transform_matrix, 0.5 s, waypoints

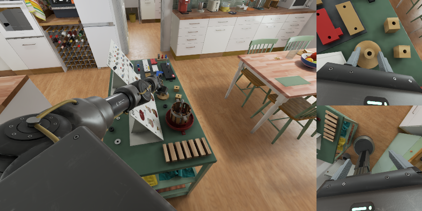R 321 -215 494, 0 0 -100, 0 -100 0, 110. L 761 516 45, 58 11 -81, 18 -98 0, 50. Base. Head 38 46. Camera 113 50 736, 54 43 -72, 62 -78 0
right matrix: 1.000 -0.002 0.000 0.321 -0.002 -1.000 0.001 -0.215 0.000 -0.001 -1.000 0.494; gripper: 0.110
left matrix: 0.794 0.180 0.580 0.761 0.147 -0.984 0.105 0.516 0.590 0.002 -0.808 0.045; gripper: 0.050
base: 0.000 0.000 0.000
head: 0.670 0.811

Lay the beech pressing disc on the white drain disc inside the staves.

right matrix: 1.000 -0.002 0.000 0.321 -0.002 -1.000 0.002 -0.216 0.000 -0.002 -1.000 0.494
left matrix: 0.795 0.181 0.579 0.761 0.145 -0.983 0.109 0.516 0.589 -0.003 -0.808 0.046; gripper: 0.000
